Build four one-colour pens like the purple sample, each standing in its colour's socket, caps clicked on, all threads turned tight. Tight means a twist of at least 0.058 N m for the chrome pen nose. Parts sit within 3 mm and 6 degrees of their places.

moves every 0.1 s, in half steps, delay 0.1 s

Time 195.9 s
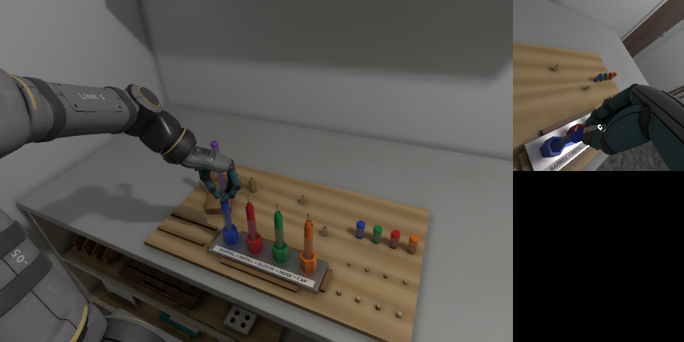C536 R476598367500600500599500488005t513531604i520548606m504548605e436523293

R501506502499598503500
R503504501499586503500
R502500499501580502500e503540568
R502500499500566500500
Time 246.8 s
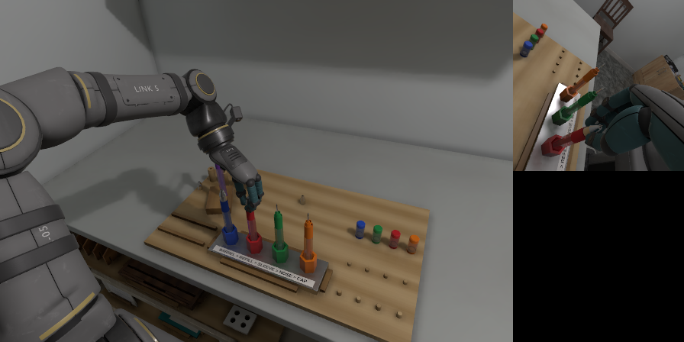C536 R489599360500600500563500423003t510531603i521548605m504547605e433532313

Rt501502499i499499499m500500499
Rt500499500i500501500m500502501
Rt500498500i500501500m500503501
Rt501498500i500502500m500503500
Rt501498500i500502500m500503500
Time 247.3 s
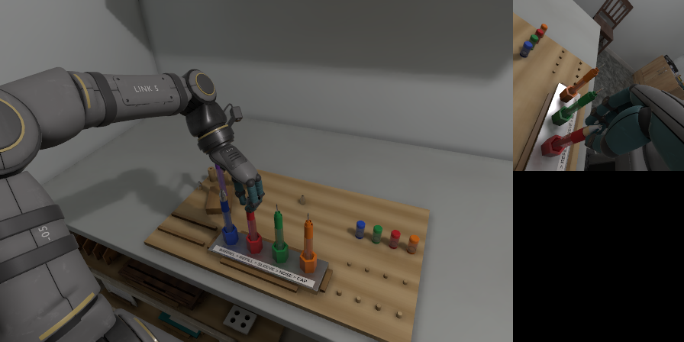C536 R489599360500600500563500423007t509529604i521550605m504549605e433532313

Rt502493500i500507500m500507500
Rt503492501i499507500m501507501
Rt502494501m501506500
Rt502497501
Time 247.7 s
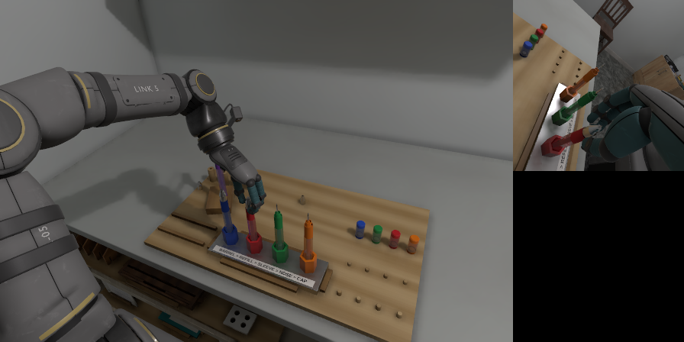C536 R489599360500600500563500422020t511523604i520556605m505556605e433532313

Rt501499500
hold
R502494499
R502478499
R504466503500496500500
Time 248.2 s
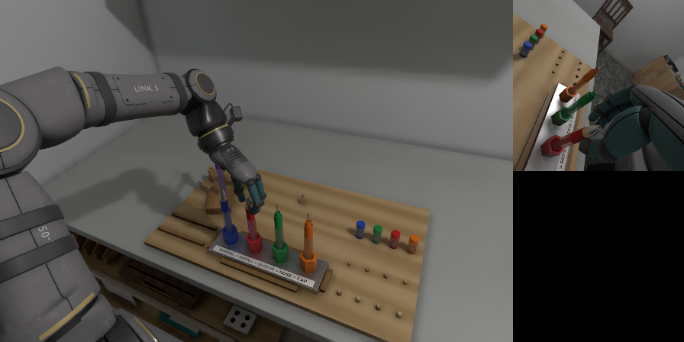C536 R489598360500600500563500422024t512521604i520557605m505558605e433532313

R509472509498482501500
R518486518496464502500
R526504530496446504500e516488492
R533516539496432504500e521486492
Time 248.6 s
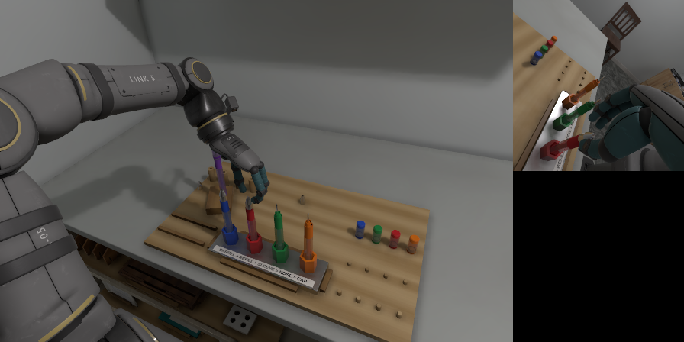C536 R491594363499600498577500437024t512521604i520557605m505558605e435530311

R537522542495424507500e524488495
R537526542494422510500e525490496
R537528542492422511500e530490498
R537530542493422513500e537490502
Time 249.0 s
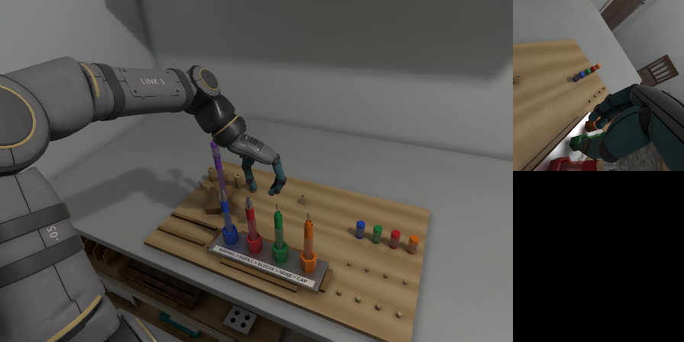C536 R497598370496600493597502475024t512521604i520557605m505558605e438529310

R537530542494422514500e541490502
R536530540496424515500e545492504
R536530540497424517500e547494508
R534532541500424518500e542500517
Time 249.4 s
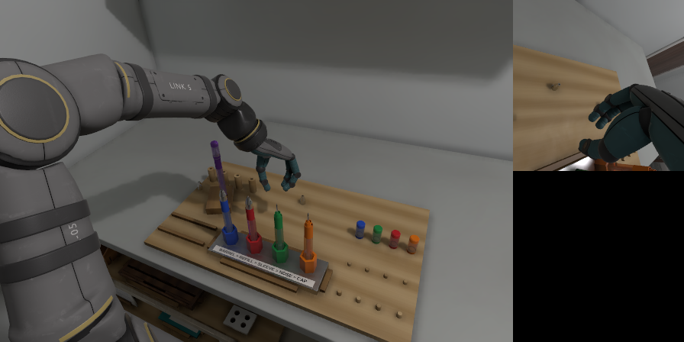C536 R503604377492599485596512524024t512521604i520557605m505558605e445527311

R534532541502422517500e543508523
R533534539503422519500e547512528
R535534538504422518500e555518530
R535534538508424516500e561520532
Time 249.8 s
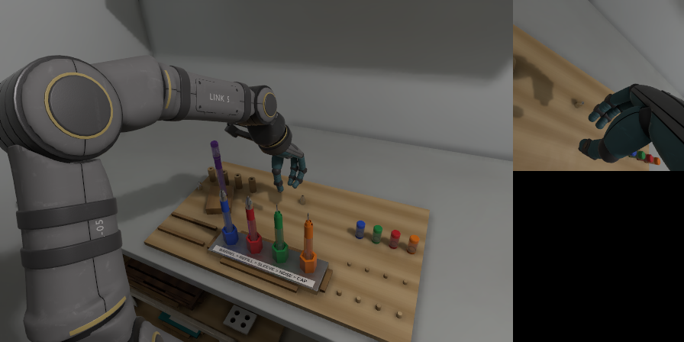C536 R510611386489597479566523572024t512521604i520557605m505558605e456529317

R534536537515424513500e561522528
R532534533523426506500e556522523
R528534529530430498500e546522520
R523532524534436492500e534522519
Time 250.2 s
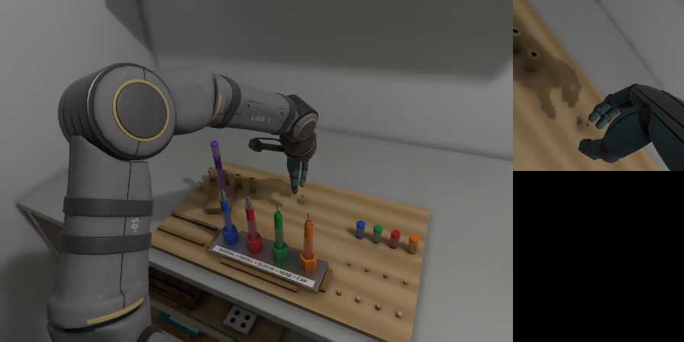C536 R515616392492598484529517594024t512521604i520557605m505558605e464532321

R518530518530448492500e526522521
R513524512519460493500e520520517
R505512506509478496500e512512510
R504504503e504506504
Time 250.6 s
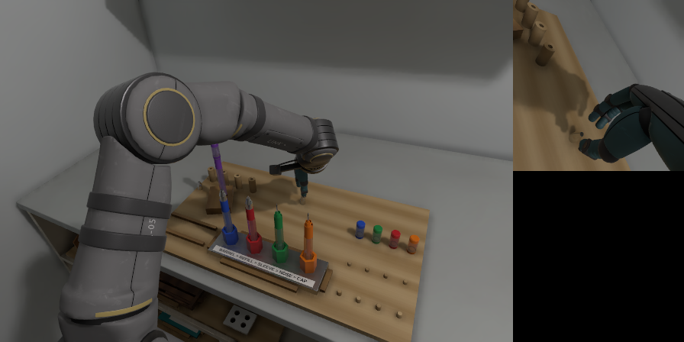C536 R518622395500600500497500600024t512521604i520557605m505558605e470537325

hold
hold
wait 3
R497500499
hold
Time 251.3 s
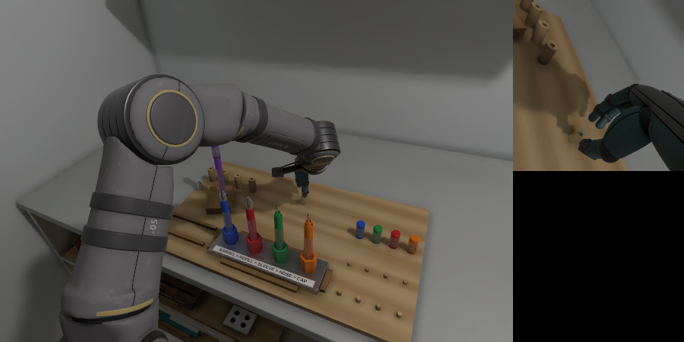C536 R518622396500600500497500600024t512521604i520557605m505558605e470537325

hold
hold
R503518501501498502500
R503536501e497522521
